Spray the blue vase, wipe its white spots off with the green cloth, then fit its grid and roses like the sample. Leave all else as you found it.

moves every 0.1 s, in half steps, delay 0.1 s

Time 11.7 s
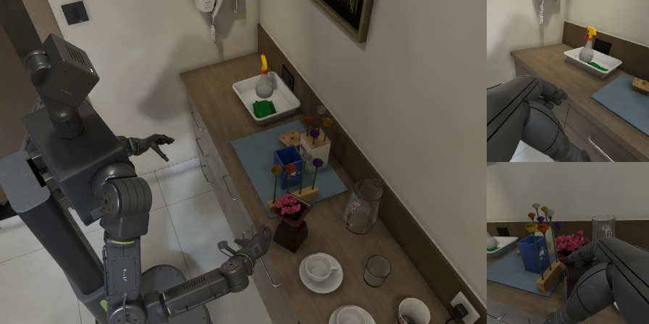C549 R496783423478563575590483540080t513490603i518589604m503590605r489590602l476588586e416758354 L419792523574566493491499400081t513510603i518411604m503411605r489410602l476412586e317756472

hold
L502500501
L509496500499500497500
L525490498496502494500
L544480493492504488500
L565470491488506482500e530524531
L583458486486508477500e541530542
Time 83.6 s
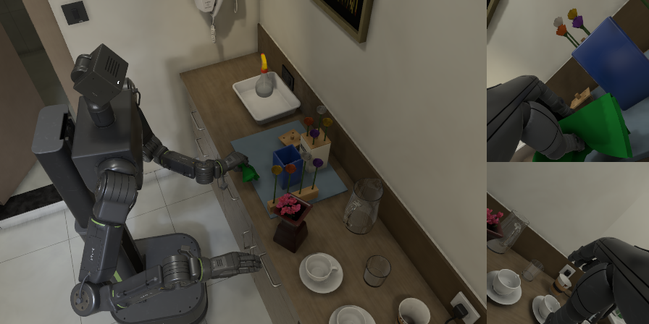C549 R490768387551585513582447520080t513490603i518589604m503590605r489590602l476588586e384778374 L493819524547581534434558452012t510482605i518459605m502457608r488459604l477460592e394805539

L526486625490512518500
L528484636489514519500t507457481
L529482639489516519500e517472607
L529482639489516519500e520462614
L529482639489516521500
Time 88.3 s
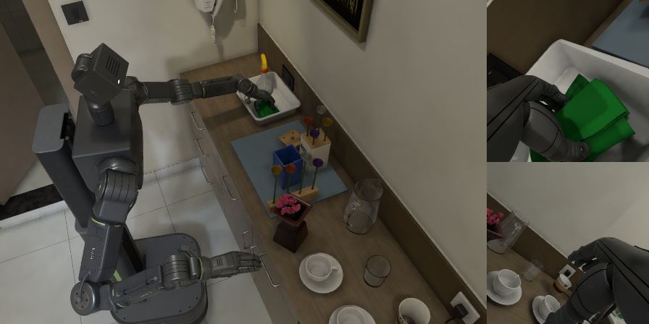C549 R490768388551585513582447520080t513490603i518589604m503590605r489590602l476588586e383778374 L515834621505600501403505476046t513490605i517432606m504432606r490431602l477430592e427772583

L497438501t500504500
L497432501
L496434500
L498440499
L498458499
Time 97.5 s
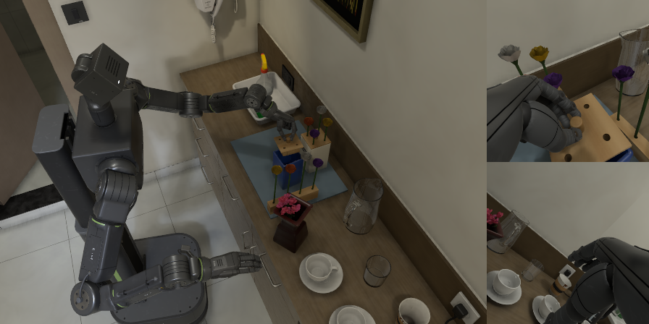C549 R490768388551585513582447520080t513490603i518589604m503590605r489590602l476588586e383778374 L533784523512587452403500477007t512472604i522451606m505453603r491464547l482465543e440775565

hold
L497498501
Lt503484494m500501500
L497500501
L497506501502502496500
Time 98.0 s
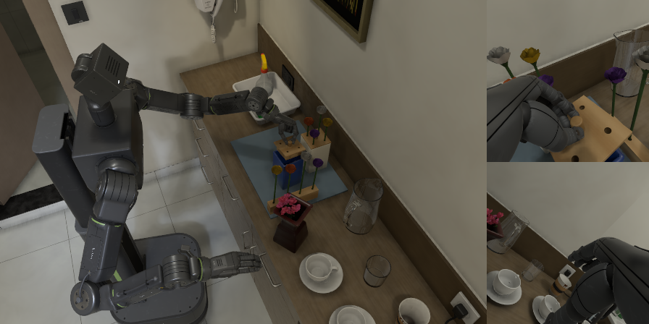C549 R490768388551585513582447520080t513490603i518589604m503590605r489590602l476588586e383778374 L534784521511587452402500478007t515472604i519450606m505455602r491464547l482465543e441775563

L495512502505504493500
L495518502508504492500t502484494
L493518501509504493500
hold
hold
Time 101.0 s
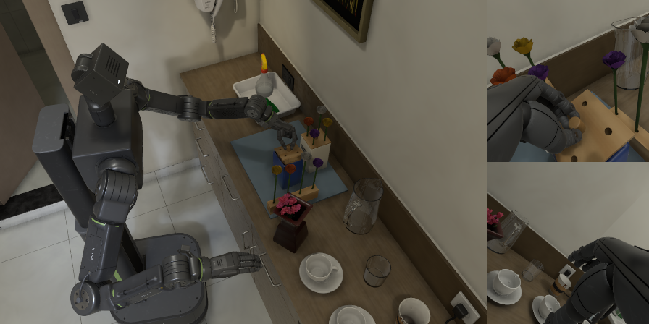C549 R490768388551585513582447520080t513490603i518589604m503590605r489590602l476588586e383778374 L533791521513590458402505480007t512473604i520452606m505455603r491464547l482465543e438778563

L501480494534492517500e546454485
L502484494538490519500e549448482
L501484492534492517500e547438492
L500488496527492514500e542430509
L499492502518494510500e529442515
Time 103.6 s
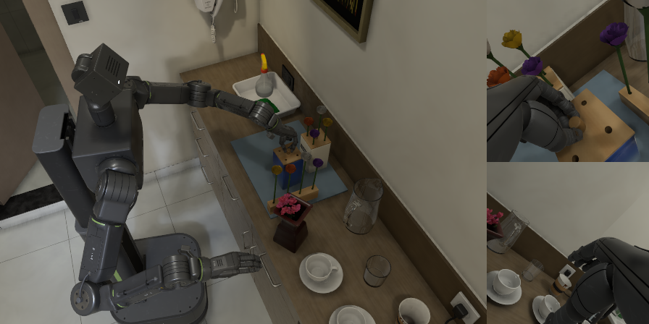C549 R490768388551585513582447520080t513490603i518589604m503590605r489590602l476588586e383778374 L533795521503598482404497473007t513473604i520451606m505455602r491464547l482465543e448762567

L497510501
hold
hold
hold
hold
Lt503492498i499508497
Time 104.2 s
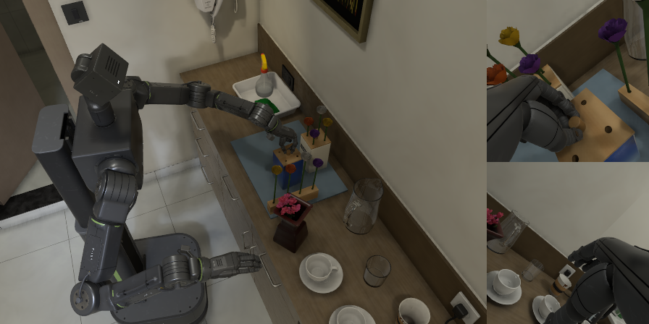C549 R490768388551585513582447520080t513490603i518589604m503590605r489590602l476588586e383778374 L533797521503598482404498473007t513473604i520451606m505456602r491464547l482465543e448762567

L497504503t499500500i500501500
Lt500501500i500499500m500499500
Lt500502500i499498500m500498500
Lt501502500i499498500m500497501
L497498501t501503500i499497500m500496501
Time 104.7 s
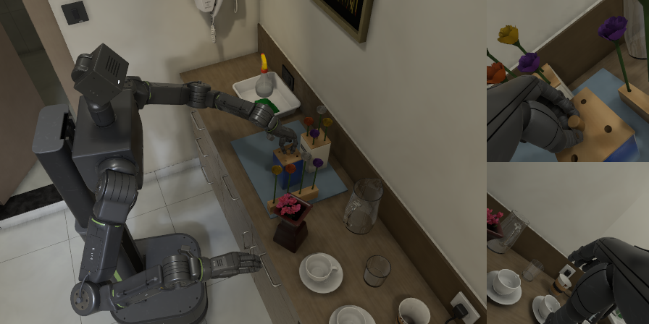C549 R490768388551585513582447520080t513490603i518589604m503590605r489590602l476588586e383778374 L533797521503598482404497473011t512475605i520449606m505454602r491464547l482465543e447763567

Lt500507500i500491499m500489502r500500501l500501502
Li500491499m500488502r501503503l500501503
Lm500490502r500502505l501502504
Lr500501503l500500503
Lm500497501r500500502l500500501
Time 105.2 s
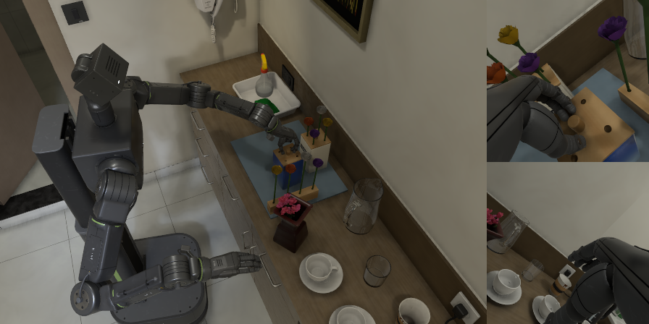C549 R490768388551585513582447520080t513490603i518589604m503590605r489590602l476588586e383778374 L533797521503598482404497473029t512482605i520439605m505442604r492466551l482466547e447763567

Lr500500502l500500501
Lm500498501l500500501
Lm500498501r500500502
Lr500500502l500500501
Lm500498501
Lr500500502
Lr500500501l501500501
L499496502m500497501
L498474504498500499500
L499452506496500498500l500501501e507472514
L502440501487498494500m500500499e506466520
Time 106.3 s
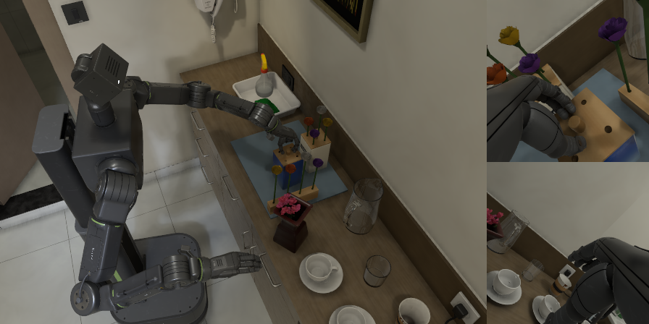C549 R490768388551585513582447520080t513490603i518589604m503590605r489590602l476588586e383778374 L533796521503598481404497473031t512482605i520439605m505438606r492466556l482466549e448762567

L504442491478496490500m500502499e500474520
L507458479466496487500
L510470472459496484500
L511480465455494483500
L513482464453494482500e482542492
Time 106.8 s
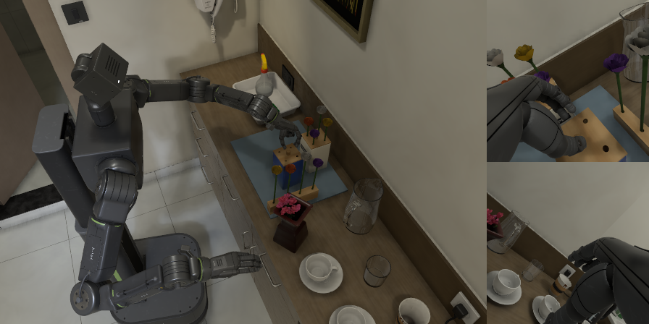C549 R490768388551585513582447520080t513490603i518589604m503590605r489590602l476588586e383778374 L535786518509594466404499471031t512482605i520439605m505439605r492466556l482467550e447759570

L513482464452494481500
L511484464452494481500
L511486464452494481500
L511486464454494480500
L510488467460494482500
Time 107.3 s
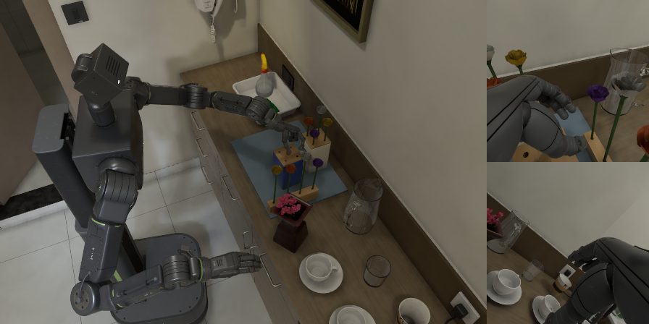C549 R490768388551585513582447520080t513490603i518589604m503590605r489590602l476588586e383778374 L538783509521576439405500467031t512482605i520439605m505439605r492466556l482467550e444767568

L509490474467494486500
hold
L501496494489498495500
hold
hold
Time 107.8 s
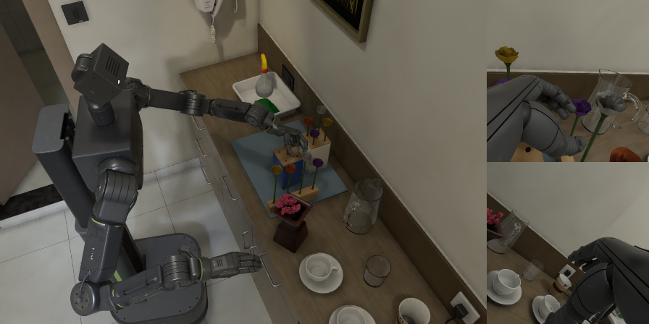C549 R490768388551585513582447520080t513490603i518589604m503590605r489590602l476588586e383778374 L540780504529560425407501464031t512482605i520439605m505439605r492466556l482467550e442773565

hold
L505506483t500497500i500503500m500503500
L513512464t500495500i500505500m500505500
L517516455
L517514455i500501500m500501500r500500499l501500499
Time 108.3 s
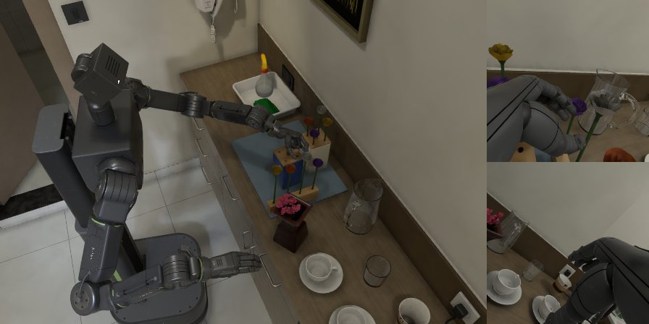C549 R490768388551585513582447520080t513490603i518589604m503590605r489590602l476588586e383778374 L542781500529559425407501464024t512479605i520442605m505443605r492466556l482467550e442773563

L515512461i500502500m500501500r500499500l501500500
L513510466t500498500r500500499l500500499
L508506477t500499500i500501500r500500501l500500501
hold
hold
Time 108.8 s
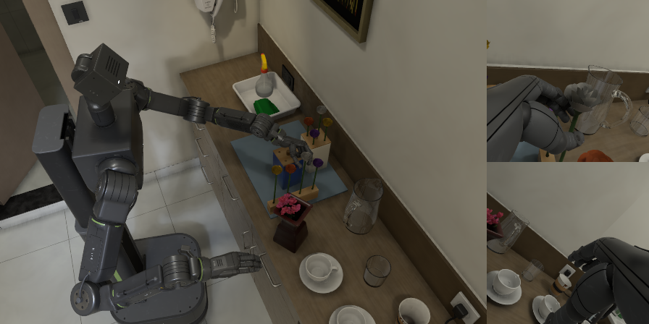C549 R490768388551585513582447520080t513490603i518589604m503590605r489590602l476588586e383778374 L545784493529559425407501464020t512477605i520444605m505444605r492466555l482467550e445774555

Lt500497500i500503500m500503500
Lt500494500i500505500m500505500l500500499
Li500505500
Lt500494500i500505500m500505500
Lt500499500i500502500m500501500r500500499
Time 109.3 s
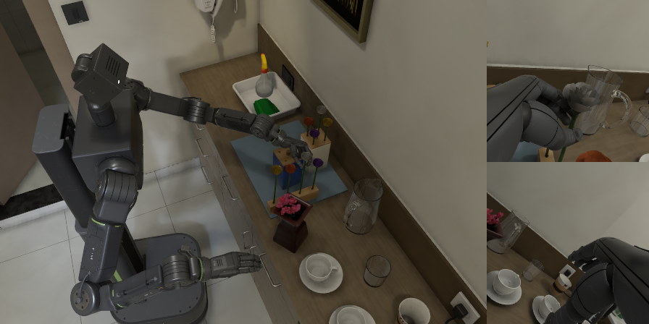C549 R490768388551585513582447520080t513490603i518589604m503590605r489590602l476588586e383778374 L545784493529559425407501464010t512472605i520449605m505449605r492466556l482467550e446774555

Lt500497499i500502500m500501500
Lt500497500i500503500m500502500
Lt500495500i500505500m500505500
Li500506500
Lt500498500m500501500
L497500501t500497499i500501499
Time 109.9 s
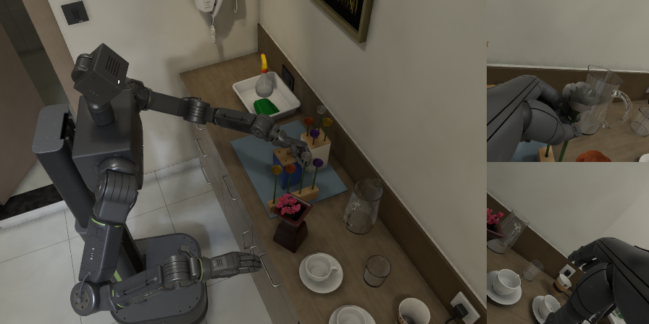C549 R490768388551585513582447520080t513490603i518589604m503590605r489590602l476588586e383778374 L545784493529559425407501464002t513468605i520454606m505452606r492466555l482467550e446774555

Lm500500499r500500499l500500499
Li500499499
L497498501m500501499r500500498
hold
hold
hold
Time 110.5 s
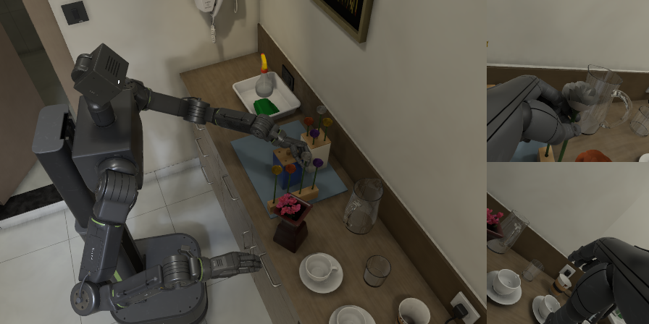C549 R490768388551585513582447520080t513490603i518589604m503590605r489590602l476588586e383778374 L545784493529559425407501464002t513467605i520454605m505452605r492466553l482467549e446774555

hold
hold
L498498504
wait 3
L497470501i499501500
L497440501e515474511
L497414501498500499500
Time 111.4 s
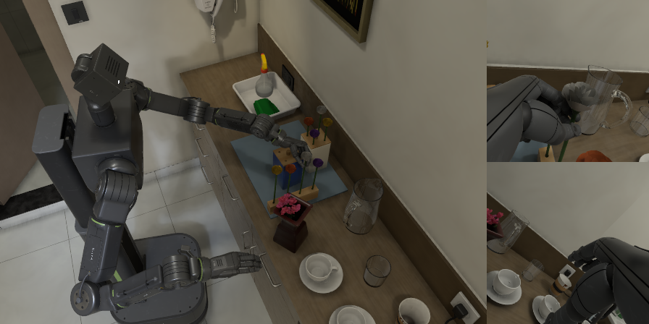C549 R490768388551585513582447520080t513490603i518589604m503590605r489590602l476588586e383778374 L545784493529559425407501464002t512467605i520454605m505452605r492466553l482467549e446773555

L497406503
L497408501
L497418501
L497444501
hold
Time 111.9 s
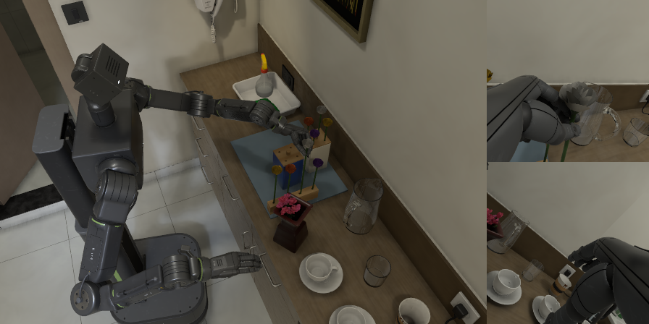C549 R490768388551585513582447520080t513490603i518589604m503590605r489590602l476588586e383778374 L545766493530559425407501464002t512467605i519454605m505452605r492466553l482467549e450766557

hold
hold
hold
L489470515502500501500
L481444533504502500500
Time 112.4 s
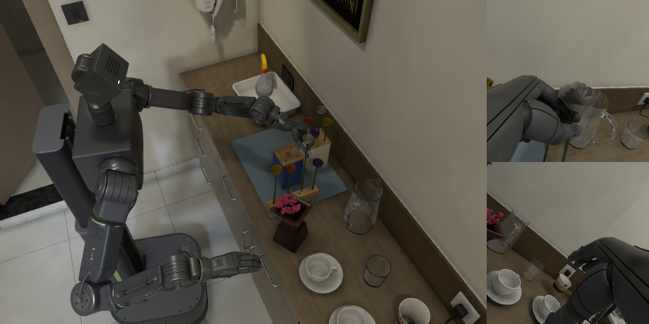C549 R490768388551585513582447520080t513490603i518589604m503590605r489590602l476588586e383778374 L545763493529559425407501464002t512467605i519454605m505452605r492466553l482467549e451765557

L475418557506502501500
L473408578506502501500
L475408594506502501500e494448563
L477414603506502501500
L477426612507502503500
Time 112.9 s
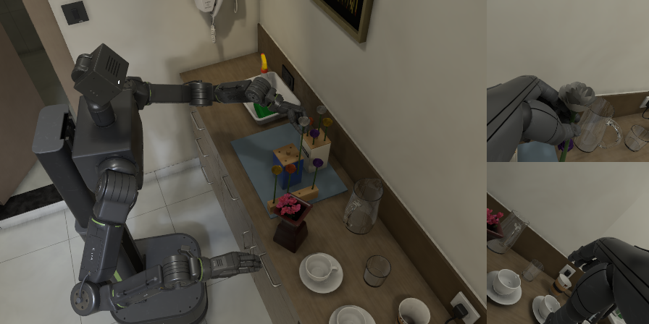C549 R490768388551585513582447520080t513490603i518589604m503590605r489590602l476588586e383778374 L541749504529562427406502465002t512467605i519454605m505452605r492466553l482467549e450759565

L475438613508502501500
L471462601508502501500
L471488581506502501500
L478502551
hold
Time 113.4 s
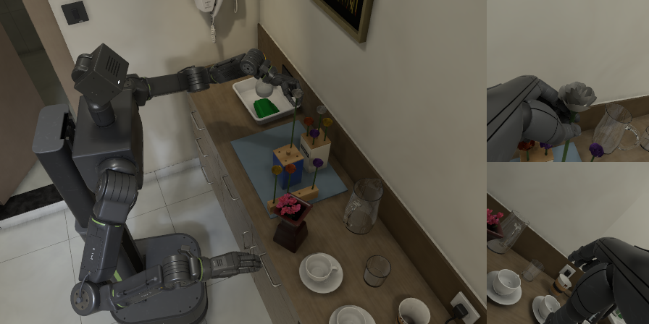C549 R490768388551585513582447520080t513490603i518589604m503590605r489590602l476588586e383778374 L537739525527566430406503466002t512467605i519454605m505452605r492466553l482467549e446752577

L494502508502502501500
hold
L497498501
hold
L497504503499500497500
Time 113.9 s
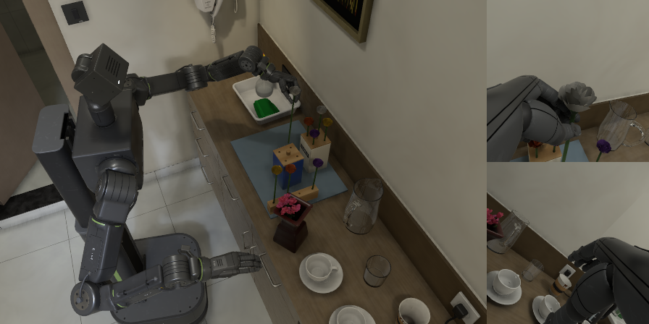C549 R490768388551585513582447520080t513490603i518589604m503590605r489590602l476588586e383778374 L535739528526567430406503467002t512467605i519454605m505452605r492466553l482467549e444752579

L496518505499498493500
L498524506500498491500
hold
L497508503
hold
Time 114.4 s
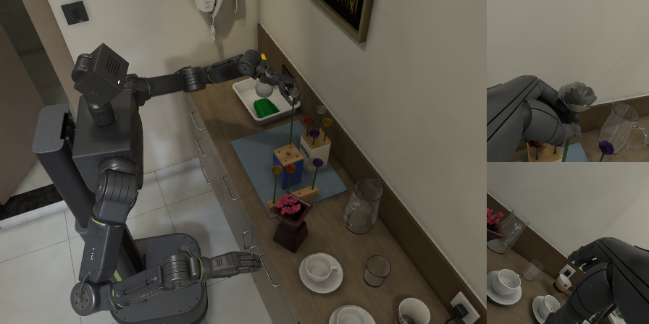C549 R490768388551585513582447520080t513490603i518589604m503590605r489590602l476588586e383778374 L535742528529565430406506466002t512467605i519454605m505452605r492466553l482467549e442755580

hold
hold
L498506499
L499512497
L499516497
L498518499
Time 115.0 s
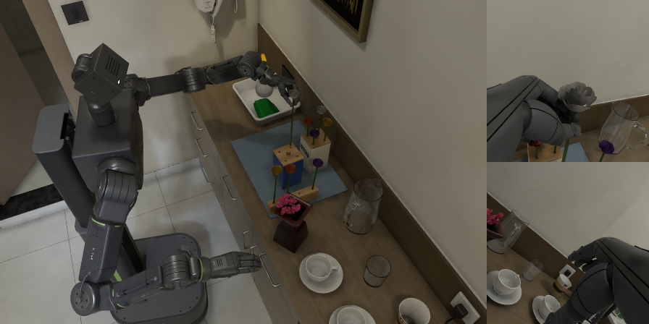C549 R490768388551585513582447520080t513490603i518589604m503590605r489590602l476588586e383778374 L535744528530565430406507466002t512467605i519454605m505452605r492466553l482467549e442756580

L498522499
L497524501
L497520501
hold
hold
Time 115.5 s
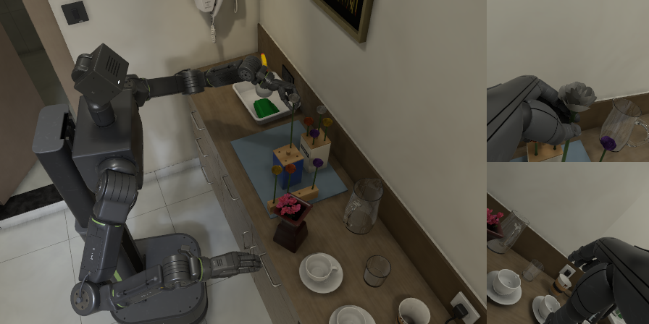C549 R490768388551585513582447520080t513490603i518589604m503590605r489590602l476588586e383778374 L536748528530565430406507466002t512467605i519454605m505452605r492466553l482467549e441758580

hold
hold
L497518501
L497542501
L497570501
L497590501e473536501
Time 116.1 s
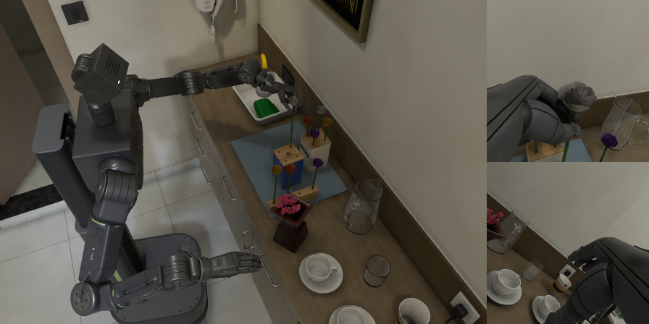C549 R490768388551585513582447520080t513490603i518589604m503590605r489590602l476588586e383778374 L535752528529565430406507466002t512467605i519454605m505452605r492466553l482467549e440760580

L497602503
L497606503
L497598503
L497584501
L497568501
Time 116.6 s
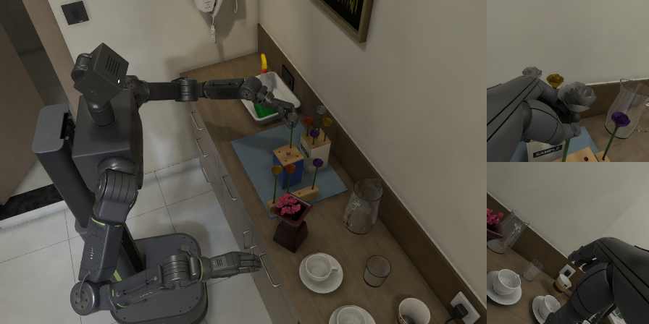C549 R490768388551585513582447520080t513490603i518589604m503590605r489590602l476588586e383778374 L536772528530565430406507466002t512467605i519454605m505452605r492466553l482467549e434768580

L497552501
L497532501
L497516501t500498499
Lt500499500m500501500
Lt500501500i500499500m500499500
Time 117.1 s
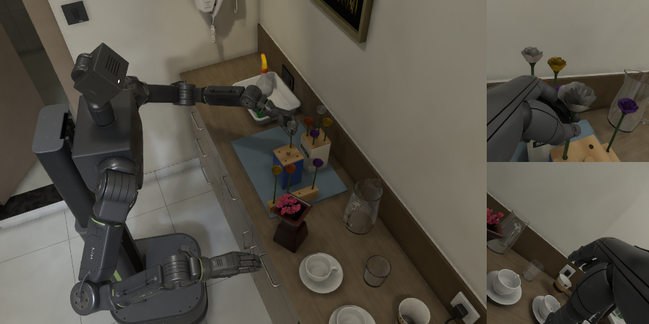C549 R490768388551585513582447520080t513490603i518589604m503590605r489590602l476588586e383778374 L535781528530565430406507466002t512467605i519454605m505452605r492466553l482467549e432772578

Lt500502500i500498500m500498500
Lt500502500i500497500m500497500
Lt500503500i500497500m500497500
Lt500508500i500493500m500493500r500500501l500500501
Lt500508500i500493500
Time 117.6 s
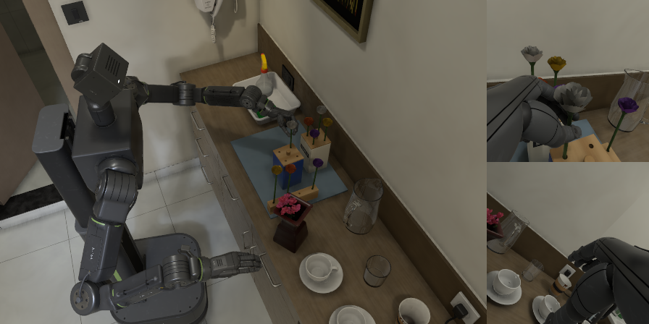C549 R490768388551585513582447520080t513490603i518589604m503590605r489590602l476588586e383778374 L535781528530565430406507466008t512470605i519451605m505449605r492466553l482467549e432772578

Lm500497500r500500502
hold
hold
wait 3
L488494523t500502500i501498500m500498500
L478488545
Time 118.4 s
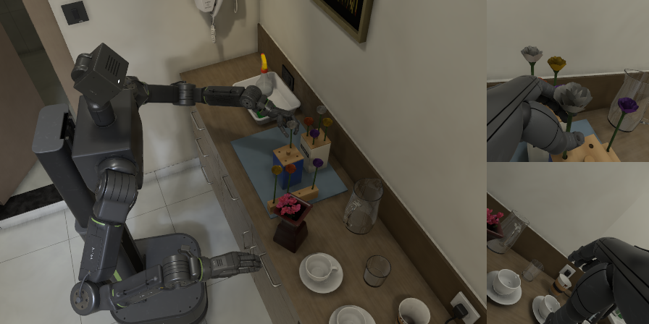C549 R490768388551585513582447520080t513490603i518589604m503590605r489590602l476588586e383778374 L535781528530565430406507466020t512477605i519445605m505445605r492466555l482467550e432772578

L466482564503504497500
L456478570509508493500i500499500
L444474569518514488500
L434472567527518483500
L428470565532522481500
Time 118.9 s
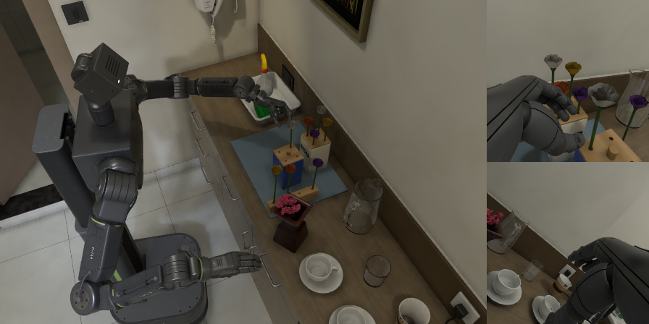C549 R490768388551585513582447520080t513490603i518589604m503590605r489590602l476588586e383778374 L528777541529568433405512471024t512479605i520443605m505443605r492466555l482467550e425769587

L425468563536524478500
L423468562536524478500
L423468562536526478500
L423468562536526478500
L423468562536526478500
